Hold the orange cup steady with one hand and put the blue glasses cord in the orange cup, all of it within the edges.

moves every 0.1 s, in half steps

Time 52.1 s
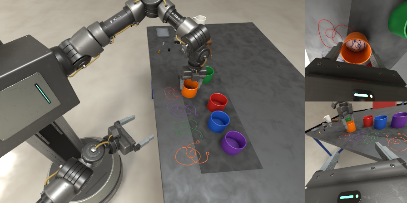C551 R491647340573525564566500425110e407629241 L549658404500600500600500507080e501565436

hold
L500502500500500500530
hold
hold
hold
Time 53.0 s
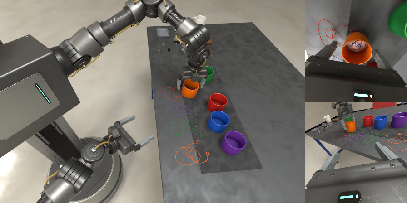C551 R491647340573525564566500425110e407629241 L549658404500600500600500507110e500564436

L500456500
L500430500
L500410500
L498402499e475440482
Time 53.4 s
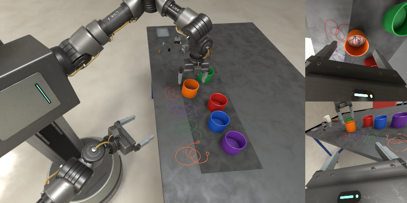C551 R491647340573525564566500425110e407629241 L549646404500600500600500507110e498558435

L498416499e477444479
L500440500
L500466500
hold
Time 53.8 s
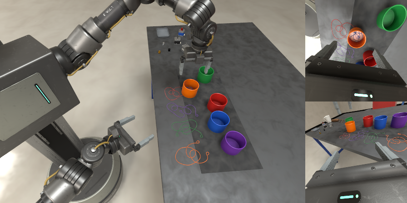C551 R491647340573525564566500425110e407629241 L549633404500600500600500507110e494550432

hold
hold
hold
hold
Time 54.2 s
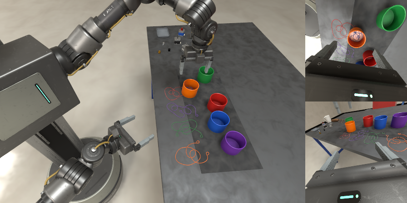C551 R491647340573525564566500425110e407629241 L549632404500600500600500507110e494549432

hold
hold
hold
hold
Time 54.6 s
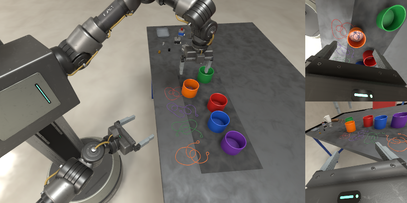C551 R491647340573525564566500425110e407629241 L549632404500600500600500507110e494549432

done
